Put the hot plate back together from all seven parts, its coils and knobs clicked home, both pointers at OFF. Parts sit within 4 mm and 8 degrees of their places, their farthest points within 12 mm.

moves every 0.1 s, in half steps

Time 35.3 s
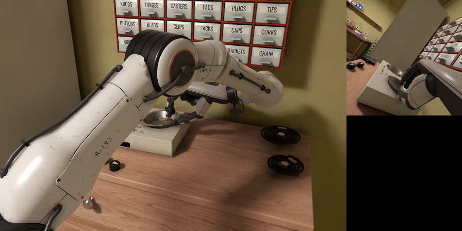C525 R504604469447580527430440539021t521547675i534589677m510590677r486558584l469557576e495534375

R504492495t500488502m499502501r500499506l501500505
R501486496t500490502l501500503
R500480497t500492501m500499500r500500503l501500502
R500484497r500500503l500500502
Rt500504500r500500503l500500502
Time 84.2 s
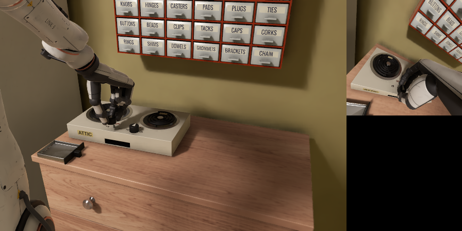C525 R452600459499600499561501579019t521547676i535587678m509588677r485561579l469559572e442494332

R503500521500532497500
R504504517498526499500
R503506513500518500500
R503506505500512500500
R502504501
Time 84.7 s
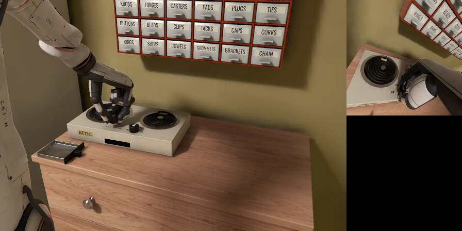C525 R453601462500600499575501566019t521547676i535587678m509588677r485561579l469559572e440496341

hold
Rt503526491
hold
R500500497
R498504496
R500508494
R500510494
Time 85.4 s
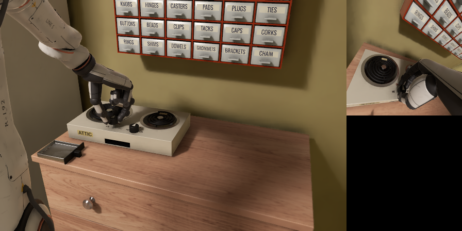C525 R453603462500600499575501566019t521547676i535587678m509588677r485561579l469559572e440496342

R500510497
R500510497
R500510497
R500512497500502500500
R500516497
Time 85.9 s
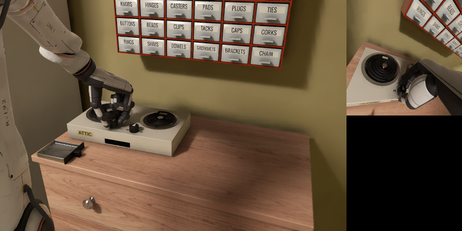C525 R453605462500600499575501566019t521547676i535587678m509588677r485561579l469559572e440496343

R500516497
R498518496
R500524497
R501532496
R501538496
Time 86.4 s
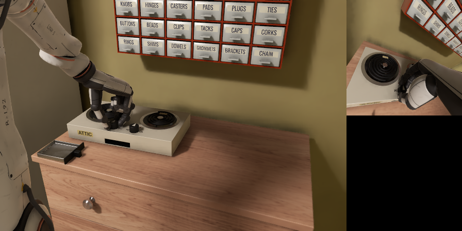C525 R453607462500600500575500566019t521546676i534586677m509588676r485561579l469559572e440496344

R500542494
hold
hold
R500528494
R500516494
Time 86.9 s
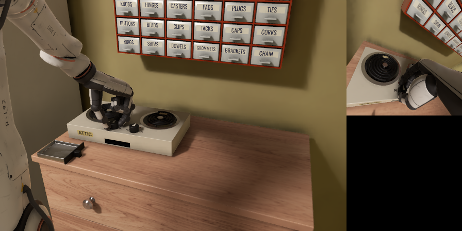C525 R453607462500600500575500566019t521547676i535587677m509588676r485561579l469559572e440496344

R498504496
R498494496
R498494496
hold
R500494497
hold
Rt502520494i497489497m499490496
Rt501507498i499496499m500497499
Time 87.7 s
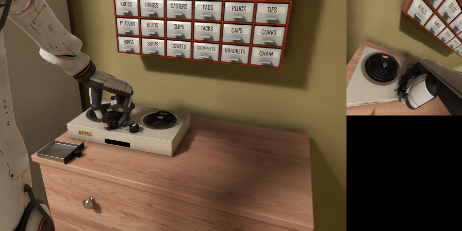C525 R453607462500600499575501566020t521547676i534588678m508589677r485561579l469559572e440496344

Rt500499500i500501500m500501500
Rt500499500m500501500
Rt500498500i500501500m500501500
Rt500498500i500502500m500502500
R500498497t500494500i500505500m500505500r500499502l500499502
Rt500492500i499507499m500508499
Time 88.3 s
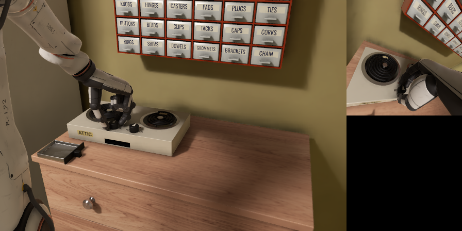C525 R453606462500600499575501566031t521541676i535593678m509595678r486560580l468559573e440496343

Ri499505500m500505500r500497508l501497507
Rm500501500r500498506l501498505
R500496497l502497505
R498480496r500500503l501498504
R490464494503498497500t501499501r500500503
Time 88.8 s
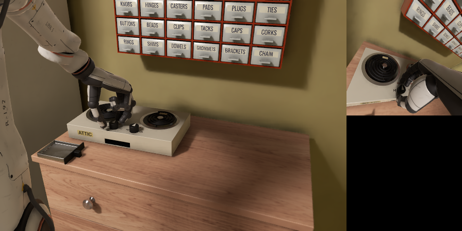C525 R452604462500600499575500566039t521537676i534597678m509597678r486558589l470554581e440496342

R466458485509492492500r500500503l501500503
R441466477514488486500r500500503
R424486470518488481500r500500503l501501502
R416510469520486480500r500500503
R412528468521484481500l500501501
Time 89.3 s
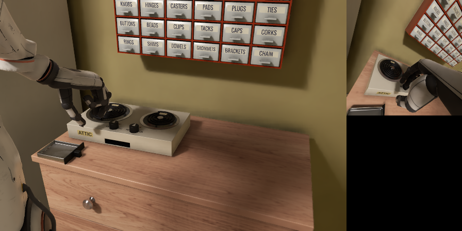C525 R437599457513598513567481572040t521536677i534597678m509597678r486558593l470555584e439494333

R413538466520484483500
R422544468520486485500
R434546473517488489500
R451542480512490492500
R472532487507494495500
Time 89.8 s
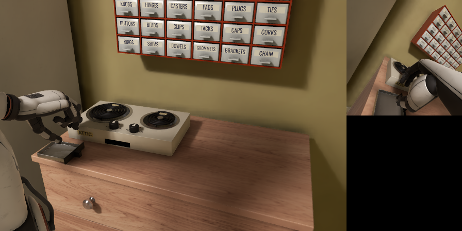C525 R418610451525591533554458573040t521536677i534597678m509597678r486558594l470555584e432495337

R490516494
hold
R501500498
hold
R501502498
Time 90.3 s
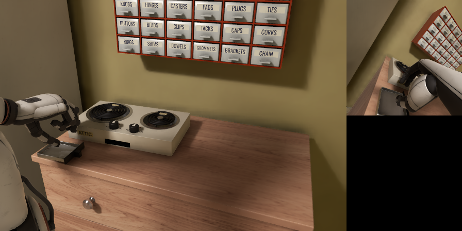C525 R417611451525591534553458574040t521536677i534597678m509597678r486558594l470555584e431496338

R503514500
R503526500
R500530497
R498526490
R495516478
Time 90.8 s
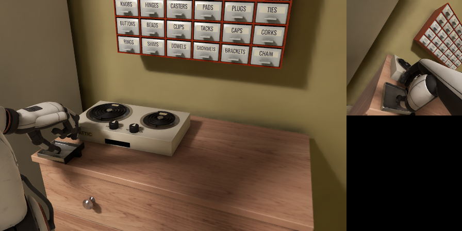C525 R417617450525591534553458574039t522536677i534597678m509597678r486558594l470556584e428497342

R493502468
R496490473
R499476489t499496500
R501470498t500498500
R503470503t500500499
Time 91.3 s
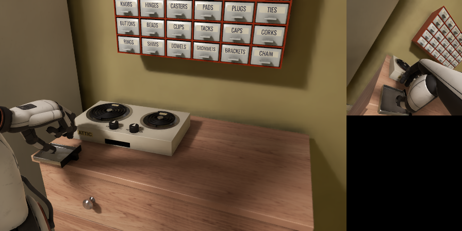C525 R415613445525591534553458574041t521535677i534597678m509597678r486558594l470556584e431496337

R503482503t500501500
R502492501
hold
hold
R505492497495496503500t500497500i500503500m500503500
R507486495489490507500t500492500i500508500m500508500
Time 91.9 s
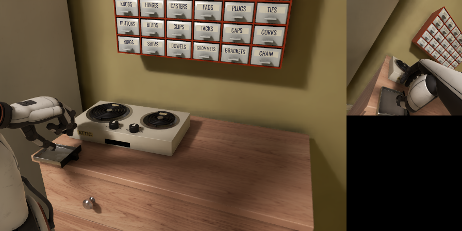C525 R415611446525591533553459574040t521536677i534597678m509597678r486558594l470556584e433495335

R509488495484484510500t500486500i500513500m500513500
R511494493477480512500t500484500i500516500m500516500
R512498492473478514500t500483500i500517500m500517500
R509500492473478514500t500487500i500513500m500512500
R511504493474480512500i500507500m500507500
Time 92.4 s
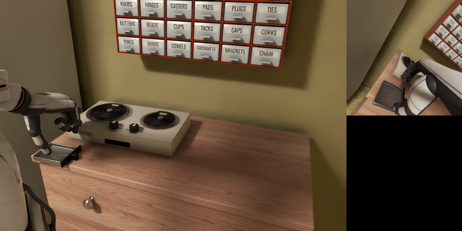C525 R417611443509599514541483590087t521513677i534621678m509621678r486558594l470556584e441494325

R509508495477480512500
R508512496482484509500
R505512497488490505500
R503508497
hold
